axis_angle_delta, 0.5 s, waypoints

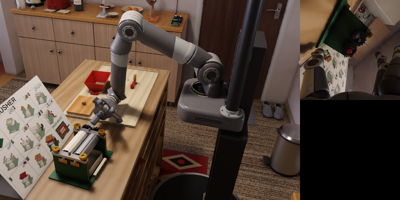R 504 295 102, 5 100 1, -57 2 82, 152, tips 0 -92 176, 30 124 157, 0 90 178, -30 122 159. Base. Camera 37 1229 877, 19 -82 -53, -97 -25 4

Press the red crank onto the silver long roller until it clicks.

position: -0.3 -5.1 2.5; rotation: -0.33 -0.94 0.08 31.6; gripper: 11.8; thumb: 0.0 1.8 0.0; index: 0.0 -0.1 0.1; middle: 0.0 -2.4 -0.1; ring: 0.0 0.3 -0.3
base: 0.0 0.0 0.0
